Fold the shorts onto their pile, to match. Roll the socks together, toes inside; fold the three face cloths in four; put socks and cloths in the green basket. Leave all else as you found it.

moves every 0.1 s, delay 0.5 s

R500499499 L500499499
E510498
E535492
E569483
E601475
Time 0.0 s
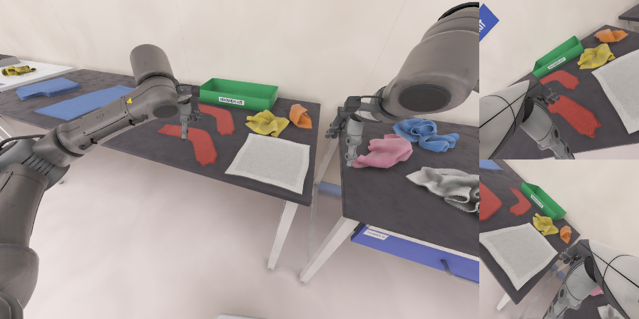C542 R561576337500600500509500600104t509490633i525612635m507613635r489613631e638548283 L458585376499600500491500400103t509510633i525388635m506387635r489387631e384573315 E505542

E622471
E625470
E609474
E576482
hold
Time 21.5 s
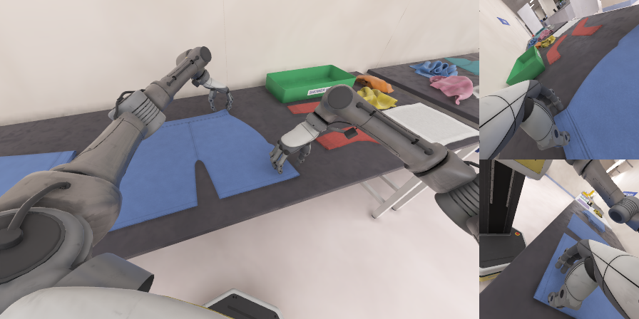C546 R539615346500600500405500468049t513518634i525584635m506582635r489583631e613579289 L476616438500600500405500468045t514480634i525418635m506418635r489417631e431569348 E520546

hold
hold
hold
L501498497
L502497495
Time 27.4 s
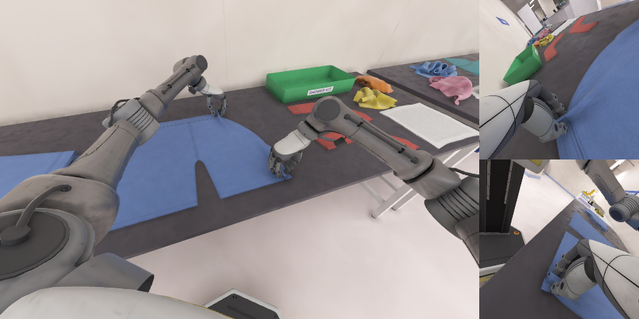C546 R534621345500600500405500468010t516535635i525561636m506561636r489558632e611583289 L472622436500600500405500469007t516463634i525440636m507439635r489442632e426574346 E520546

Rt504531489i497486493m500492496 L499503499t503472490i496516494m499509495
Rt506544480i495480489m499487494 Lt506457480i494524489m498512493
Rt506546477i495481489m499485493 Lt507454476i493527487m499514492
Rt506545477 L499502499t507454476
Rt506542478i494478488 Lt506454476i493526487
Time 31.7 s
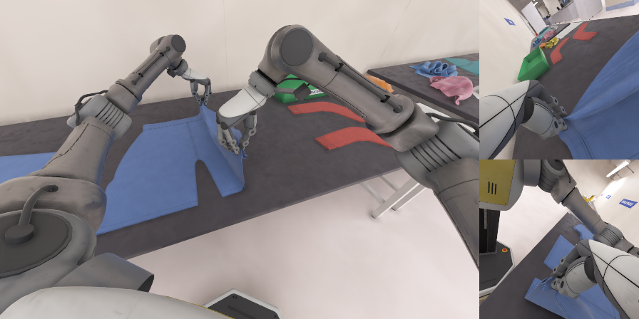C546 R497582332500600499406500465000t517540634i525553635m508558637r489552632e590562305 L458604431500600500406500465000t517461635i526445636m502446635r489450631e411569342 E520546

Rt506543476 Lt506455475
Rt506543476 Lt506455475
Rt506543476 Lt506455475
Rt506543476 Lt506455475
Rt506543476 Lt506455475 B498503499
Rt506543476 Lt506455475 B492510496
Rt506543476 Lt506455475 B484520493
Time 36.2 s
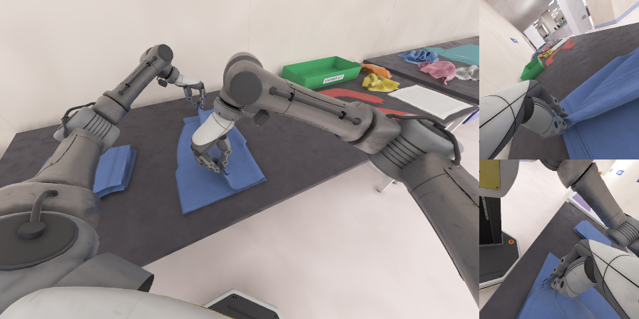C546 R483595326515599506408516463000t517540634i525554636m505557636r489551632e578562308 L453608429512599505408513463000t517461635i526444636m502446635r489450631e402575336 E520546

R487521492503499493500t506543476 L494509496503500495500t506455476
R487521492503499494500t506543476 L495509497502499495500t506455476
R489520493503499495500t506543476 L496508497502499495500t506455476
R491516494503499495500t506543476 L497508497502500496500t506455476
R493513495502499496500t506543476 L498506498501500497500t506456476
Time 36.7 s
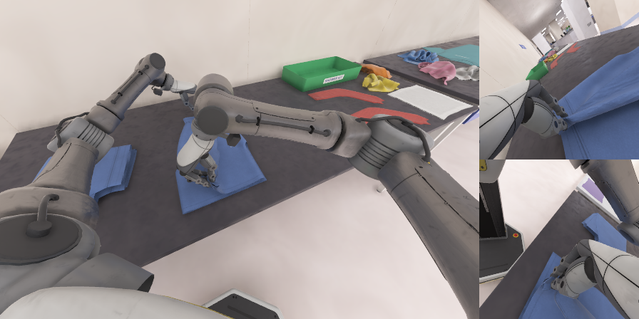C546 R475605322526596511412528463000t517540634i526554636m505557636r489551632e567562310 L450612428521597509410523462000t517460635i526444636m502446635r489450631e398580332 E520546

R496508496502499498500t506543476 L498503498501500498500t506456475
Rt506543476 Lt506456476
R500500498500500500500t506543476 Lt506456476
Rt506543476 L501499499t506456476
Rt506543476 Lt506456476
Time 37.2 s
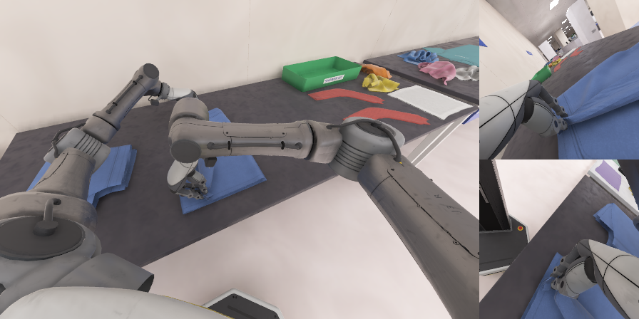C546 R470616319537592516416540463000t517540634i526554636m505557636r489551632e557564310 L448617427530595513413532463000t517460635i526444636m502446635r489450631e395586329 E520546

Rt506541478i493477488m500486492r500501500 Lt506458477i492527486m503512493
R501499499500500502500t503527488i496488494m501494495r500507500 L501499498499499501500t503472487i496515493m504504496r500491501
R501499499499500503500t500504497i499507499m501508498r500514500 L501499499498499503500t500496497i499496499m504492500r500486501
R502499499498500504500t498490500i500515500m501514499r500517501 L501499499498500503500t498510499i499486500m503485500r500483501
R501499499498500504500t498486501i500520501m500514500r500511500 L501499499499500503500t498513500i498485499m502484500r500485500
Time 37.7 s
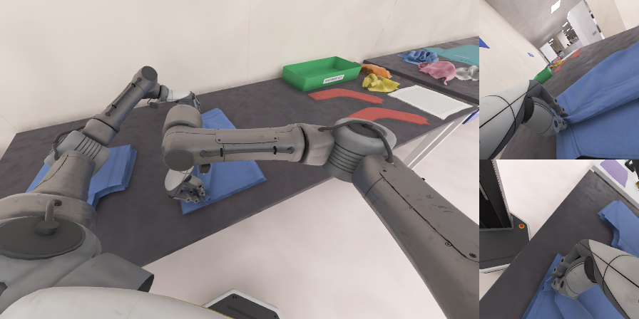C546 R468618319539591517417542463000t517540634i526554636m505557636r489551632e555564310 L447618427531594514414534463000t517460635i526444636m502446635r489450631e395587328 E520546

R501499499499500504500t497484501i500515499m500510500r500509499 L501498499499500503500t498514501i498486499m502487500r500490500
R500499499498500504500t499494501i500505500m500503500 L501498498499500504500t499506500i499494499m501495500
R499500498497500506500t500499500r500503500 L499499498498500505500t500501500i500499500m501500500
R498500498497500508500t500502500i500497500 L497499497498500506500t500498500i500502500m500502500
R498500497497500509500m500499500 L496498497497500507500t500495500i500499500m499500500r500501500
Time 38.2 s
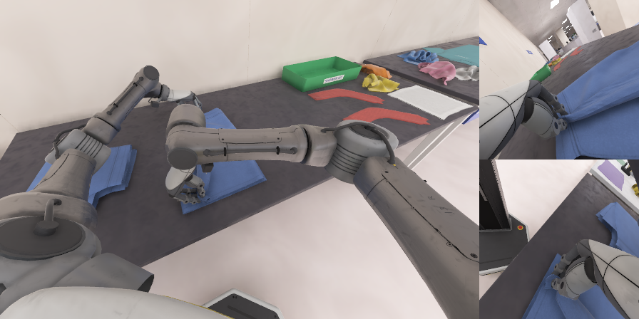C546 R468618319535592516416539462005t517541633i525560635m507564635r489564632e557566310 L447618427529595512413531462005t517460633i526439636m505438635r489438632e395586329 E520546

R497500497496500509500t500501500i500499500 L496499497497500507500t501490498i500502499m499501499r500503500
R497500497496500509500 L496500497497500507500t501485497i499506499m500503499
R497500498496500509500 L497500497497500507500t501488497
R497500498496500509500 L497499497498500507500t500494498i500504499r500501500
R496501497496500508500 L496500496498500506500t499499500m500501500r500502500
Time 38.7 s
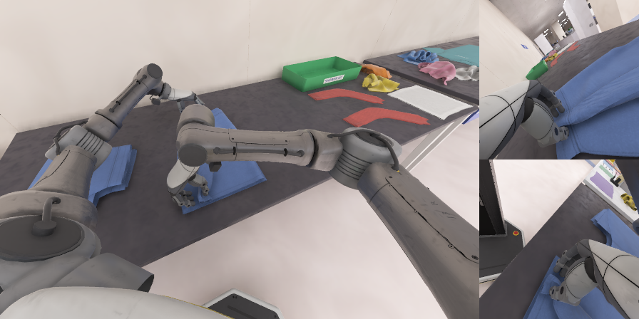C546 R467618318526596512413529461028t515528634i525573636m507572635r489572631e561570309 L447619427521597509411523461028t515472634i525427635m507427635r489428632e396584330 E520546

R493501495498500505500 L493500496498500504500t499503501i501500500r500503500
R491500494499500503500 L490499495499500502500t499505502i500499501m500500501
R490499493 L489499494499500502500t499505502m500499501
R490499494499500501500 L489499493
R490500494 L490499493500500502500r500501500
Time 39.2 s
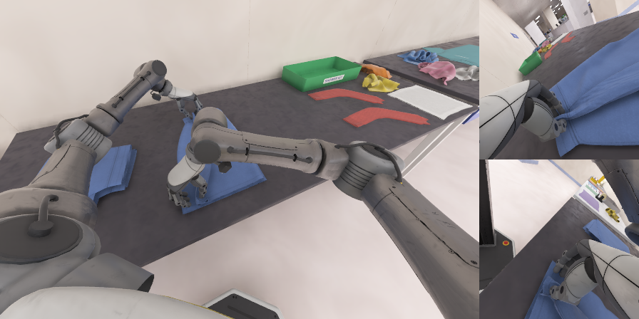C546 R465619317510599505409511459026t515530634i525572636m507572635r489572632e565577308 L444619426509599504409510460010t518457631i524432634m507430634r489431632e397580332 E520546

R490500494500500502500 L490499494500500502500t499507500i500499500m500499500r500495500
R490500493500500502500 L490499494t499507500m500498500r500494500
R490499494500500502500 L490499494499500501500i500499500
R490499494499500502500 L490499494499500502500
R490500494 L490499494499500502500i500501500m500499501
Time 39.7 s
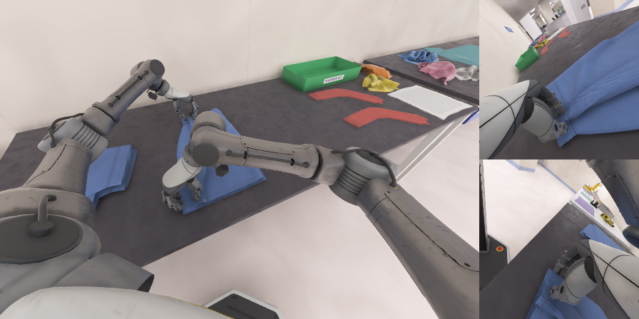C546 R461619315505600502409505459026t515529634i525572636m507572635r489572632e563580307 L439619424505600501408505460017t516463633i525429635m507430635r489434632e395579331 E520546

R490500494499500502500e493497501 L490499493499500502500
R490498494e495489503 L490497493
R493492495e497482505 L492492495i500502499
R496486496e497482505 L494487496i500503500m500501500
R498483497e497488503 L495484496i500502500
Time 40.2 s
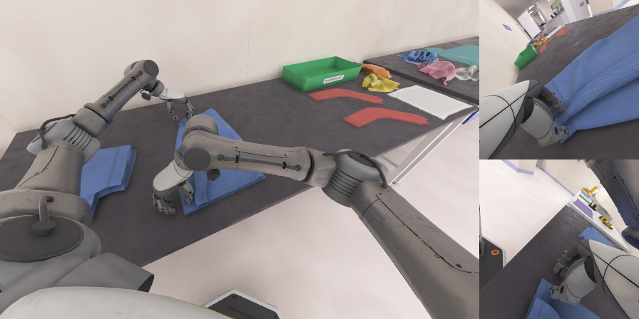C546 R454619312502600501409502459026t515529634i525572636m507572635r489572632e559582307 L433619421502600501408502460026t515470634i525427636m507428635r489428632e391578329 E520546

R498483498e496491502 L496483496i499502500
R497483497e496481504 L496483496i500501500
R497486497e497475505 L496485497i500499500
R499491498 L497490498i500499500
L500495498
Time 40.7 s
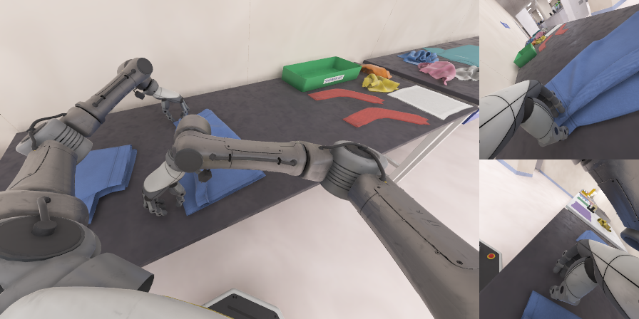C546 R450617310500600500409500459026t515529634i525572636m507572635r489572632e557576308 L429617419500600500408500460026t515470634i525428635m507428636r489428632e388576327 E520546

hold
L501499498
hold
hold
hold
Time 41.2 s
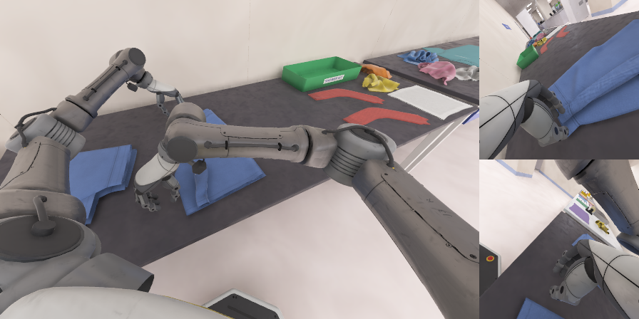C546 R449610309500600500409500459026t515529634i525572636m507572635r489572632e556567310 L426610418500600500408500460026t515470634i525429636m507428636r489428632e386573326 E520546

hold
R506500504t500502500i500497500m500498500r500497500 L507499495t500499501i500503500m500503500r500503500e500498501
R512500511t501505500i500494500m500495500r500494500 L513500491t501496501i500506500m500506500r500506500
R519501517 L519500487500499501500
R523501520t501504500i500496500m500495500r500496500 L522500484t501494500i500504500m500504500r500504500
R524501522500499500500t500503499i500497499m500499500 L524501483500499500500t501490497i500505498m500503498
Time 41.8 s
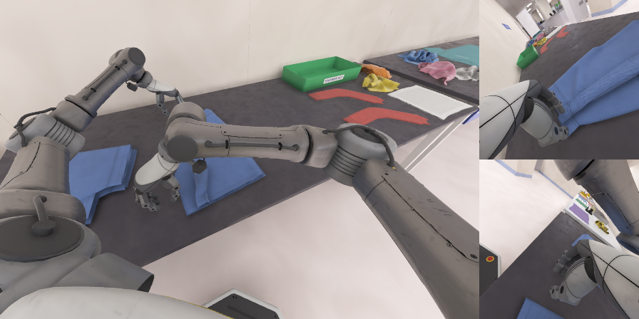C546 R449610309500600500409500459026t515529634i525572636m507572635r489572632e557567310 L426610418500600500408500460026t515470634i525429636m507428636r489428632e386573326 E520546

R524501522t501514496i499492497m500496498 L524501484t500498500i500501500m500501500
R524501523t500501500i500499500m500499500 L523501484500499499500t500500501
R523501522t500505499i499497500m500498500 L524500484t499503501
R522501520t500510496i499494498m500496499 L522500485500499500500
R519501518501499500500t499498501i500501500m499500500 L520501486
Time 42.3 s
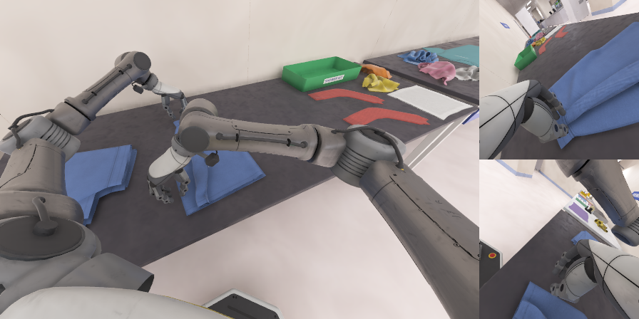C546 R455611316500600500409500459016t516534634i525566636m507567635r489566632e562568310 L433611413499600499409499459016t516466635i525434636m507434636r489434632e384573324 E520546

R516501515t499494502i501505501m500501501 L515500488
R511500509t498491503 L511500491
R506500504 L506499495
hold
R501499499
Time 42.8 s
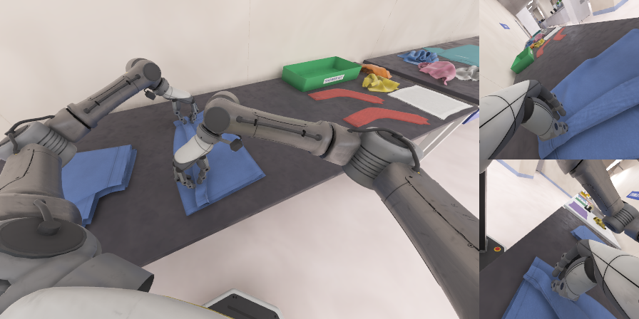C546 R467612328500600499409500458002t517543632i524560634m507563635r489566632e569569309 L445612406499600500409499458012t516464634i525435636m507435636r489435632e382576322 E520546

hold
hold
hold
R500503499500500499500 L501503499501499500500
R499507498501500498500 L501507499
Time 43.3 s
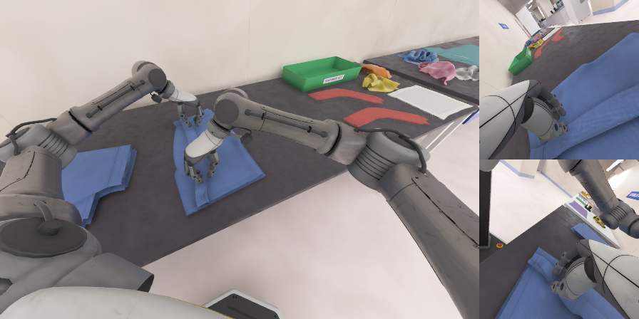C546 R472612333500600500410500457011t516537634i525565635m507564636r489566632e571569309 L450612403499600500409499458012t516464634i525435636m507435636r489435632e381577321 E520546

R498510498502500497500 L500509499
R498509498502500497500e494498501 L500509499
R499509498501500497500 L501509499
R499508498501500497500 L502508499
R500505498
hold
L500499499
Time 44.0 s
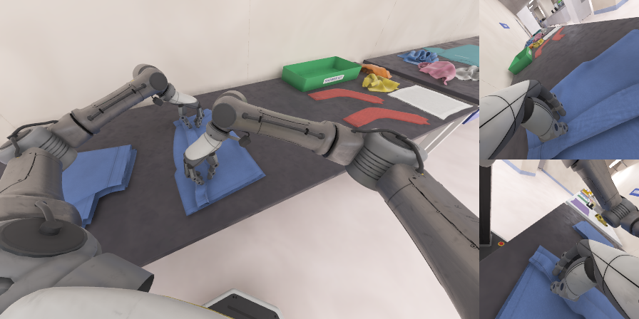C546 R472615333503600501410503457012t516537634i525565635m507565636r489566632e570570309 L450615403500600500410500457012t516464634i525435636m507435636r489435632e381578320 E520546

hold
R500500499
R500501499
R501502499 L501500499
R501502499m500501499 L501501499
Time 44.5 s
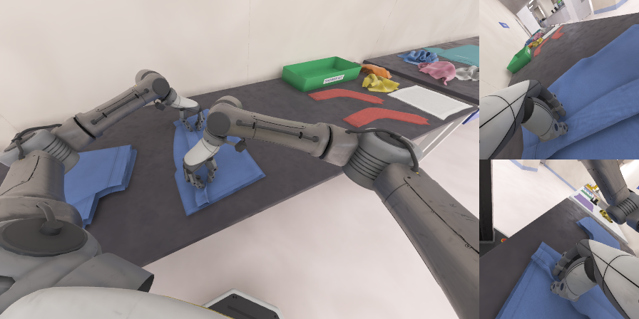C546 R471619333506600503410507457011t516537634i525565635m507564636r489565632e569569309 L450619403500600500410500457012t516464634i525435636m507435636r489435632e382580320 E520546

R501502499 L501502499
R500502499 L500501498
R500502499m499502501 L500501498
R501503499 L500501499
hold
R501502499 L501500499
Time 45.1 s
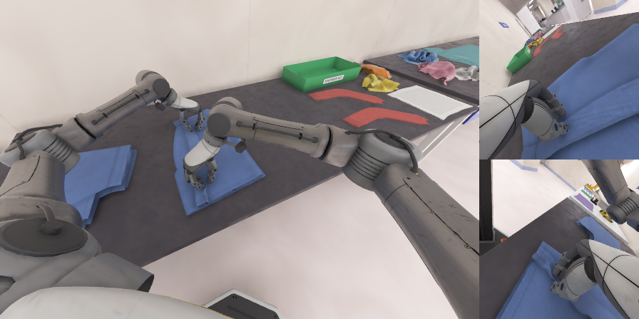C546 R471619333506600503410507457011t516537634i525565635m507564635r489565632e569570309 L450619403500600500410500457012t516464634i525435636m507435636r489435632e382580320 E520546

Ri500500501m500502502 L501501499
Rm501502502
R501502500 L500500499
L500500499t500499500
Ri500501500
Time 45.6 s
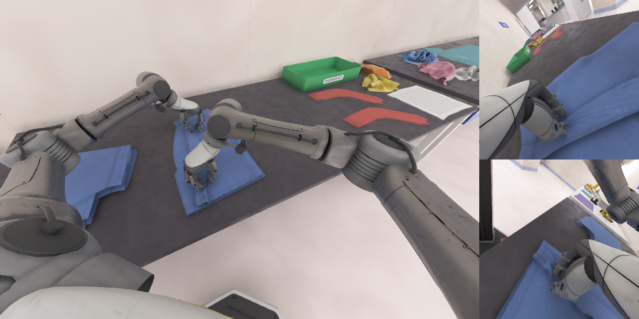C546 R471620333506600503410507457011t516537634i525564635m506564634r489565632e569571309 L450620403500600500410500457012t516464634i525435636m507435636r489435632e382581320 E520546

hold
Ri500502500
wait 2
Rt500497500i500504500m500506501r500502500 L500500499t500502500i500498500m500498500r500498500
R499502499t499494500i500509500m500510501r500506500 L499500498t499506500i500495500m500495500r500495500
R498502498t499491500i500513500m500515501r500509500 L498500498t498511500i500491500m500491500r500491500
R497502497t498490500i500518500m500519501r500511500 L497500498t497516500i500489500m500489500r500489500
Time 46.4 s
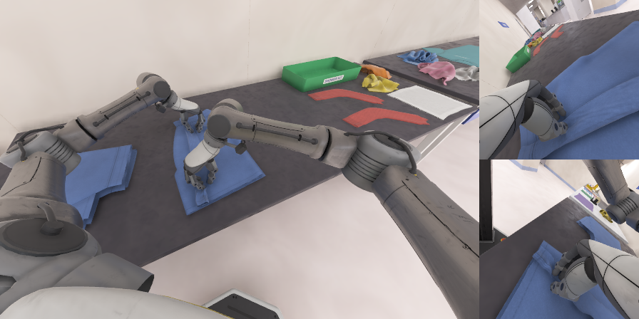C546 R471620333506600502410507457011t516537634i525564635m507564635r489565632e569571309 L450621403500600500410500457012t516463634i525435636m507435636r489435632e382581320 E520546

R497502497t498489500i499520500m500521501r500511500 L497500497t497520499i500486500m500487500r500489500
R497502497500500500500t498489500i499522500m500523500r500511500 L497500497t497521498i500484499m500485499r500489500
R497502497t498488500i499521499m500523500r500511500 L498500498t497521498i500482499m500483499r500489500
R497502497500500500500i500517499m500519500r500508500 L498500498t497518498i500484499m499484499r500491500
R497503497 L497500498t498513499
R497502496i501504501 L497499497t500492501i500507500m500504500r500501500
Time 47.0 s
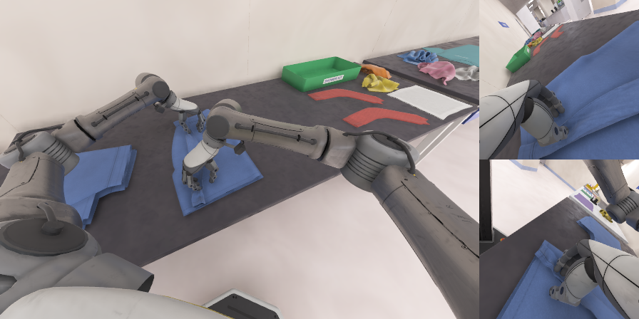C546 R470621333506600503410507457029t515528634i524574634m506574634r489574632e568571309 L449621403500600500410500457027t515471634i525428635m507427635r489426632e381581320 E520546

R497502496i501499501m501504501 L498499497t502471500i499520500m500513500r500507500
R497502496i501496502m501502502 L498500498t504455495i499528497m500518499
R497502497500500500500i502494501m501499502 L497501498t503458491i499525496m500514498
R498502497i502493501m501498502 L497501498t502473492i499518496m500513498r500504500
R498503497i501493501m501498502 L497500498t499493499i499509499m500510500r500507500
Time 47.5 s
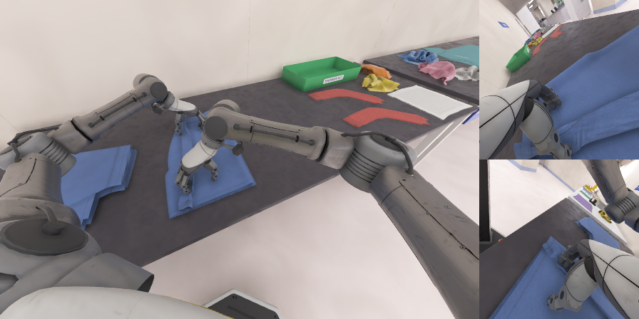C546 R469621332505600502410505458069t512514634i523600633m506598633r489589632e567571309 L447621402500600500410500457078t511500632i525404634m506405634r489411632e380581319 E520546

R498502496i501493501m500498502 L497499497t497506504i500503501r500509500
R498502496i500493500m500498502 L497500497t497510504i500501501m500505501r500511500
R498503497m500499501 L497501497t497510504i501500502m500504501r500511500
R498502497i500496500 L498501498t498508503r500510500
Ri500497500 L499502498500500500500t498506502i501499501
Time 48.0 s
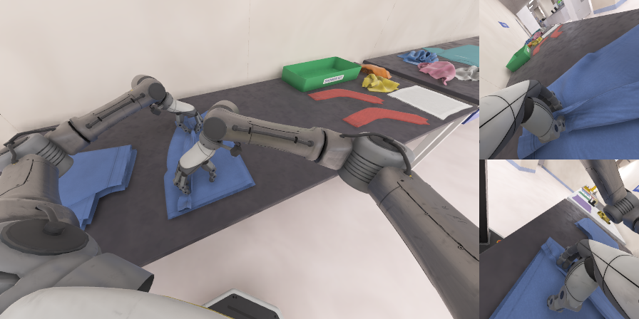C546 R467620331504600502409504458065t512513634i525595635m507594635r489589632e567572309 L446622401500600500410500457005t519452627i524434632m506427633r489419632e379581318 E520546

Lm500502500r500505499
Li500499501
Lt499504501
hold
Lr500501500
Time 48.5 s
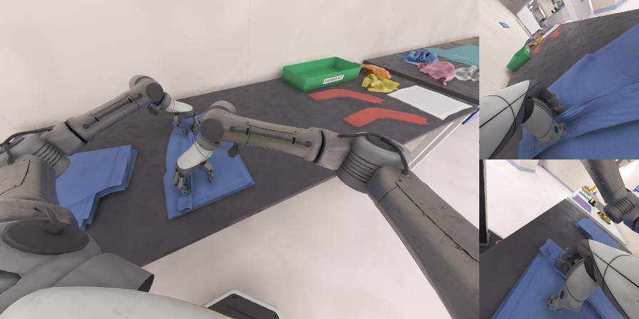C546 R466620331504600502409504458059t512513634i525588636m506588636r489589632e566572309 L445622401500600501410500457013t516464632i524436634m506432635r489435632e378580317 E520546

Rt500501500i500497500m500499500r500498500 L499502499
R501497499500499500500t501504500i500495500m500495500r500495500 L499497499t499505501i501494501m500497501r500496501
R501492499499499501500m500495500 L499491498t498510501i501487501m500490501r500486501
R501487499t501504500i500496500m500495500r500495500 L500484498t498512501i501484501m500486501r500480500
R501484499499500501500t500501500i500499500m500499500r500496500 L501479499500500500500t498510500i500487500m500489500r500485499
R501484498499500502500t500508499i500495499m500497499r500494500 L501480499r500491499
R502487499t500501500i500499500m500499500r500499500 L501484499499500500500
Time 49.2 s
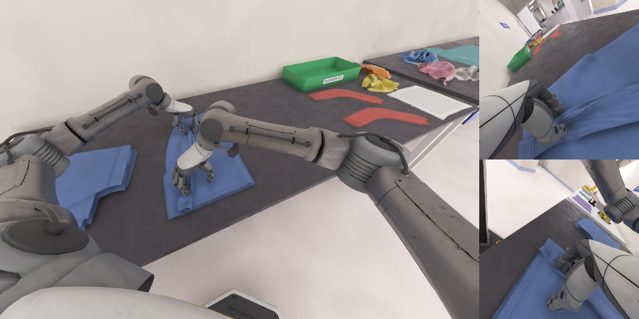C546 R466620331504600502409505458058t512513634i525587636m506588636r489589632e565572309 L445622401500600501410501457015t516466633i524437635m506433635r489439631e378580317 E520546

R503490500t500503500i500498500m500498500r500500499 L502489501
R504490500t500499500i500502500m500501500r500502500 L502491503
R507491500i500501500 L503491504
R509492501m500501500 L503491505
R512493502 L504492507
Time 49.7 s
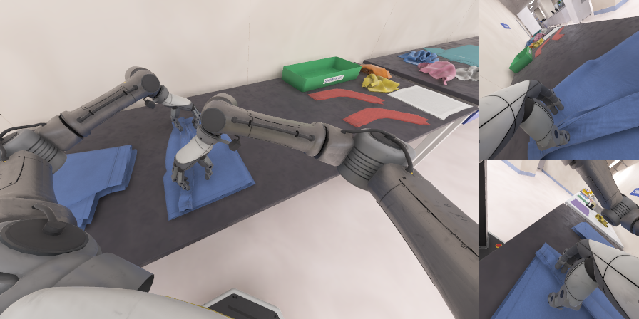C546 R466614330501600500410501457047t513518634i525582635m506582635r489581632e566570309 L445614401500600500410500457044t514479634i525419636m506419636r489419631e377577317 E520546

R514493503 L504492509
R516493504 L505493511
R517494504 L506493513
R520494505 L507494515
R521495505 L507494516
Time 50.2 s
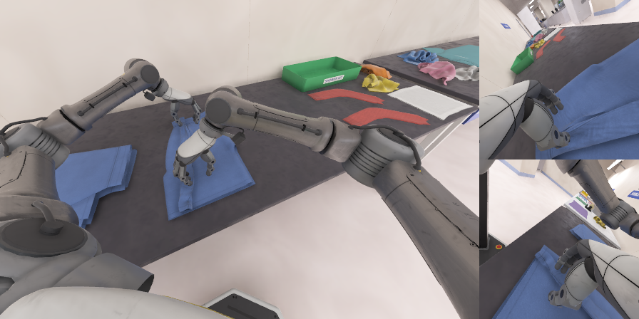C546 R468610331501600500410501457045t514520634i525581635m506582635r489582632e569568309 L445610403500600499410500457046t514480634i525418636m506419636r489418631e379575320 E520546

R523495506 L507495517
R525495506 L507495518
R527495506 L509496519
R528497507 L509496521
R527498507e517498495 L509497520
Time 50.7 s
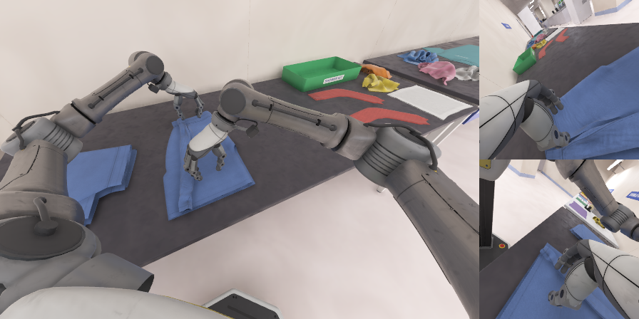C546 R477607334501600500410501457045t514520634i525582635m506582635r489582632e575567309 L448607409500600499410500457046t514480634i525418636m506419636r489418631e385574325 E520546

R525498506e514498496 L508498518
R520498505e510498497 L506498515
R515499503 L505498510
R508499501 L503498505
hold
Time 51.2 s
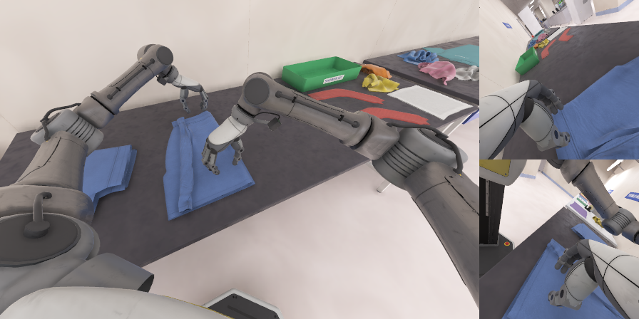C546 R489605338501600500410501457045t514520634i525582635m506582635r489582632e584566306 L452605420500600499410500457046t514480634i525418636m506419636r489418631e395573333 E520546

R501499499500500500500
hold
hold
hold
R500503497 L501503501
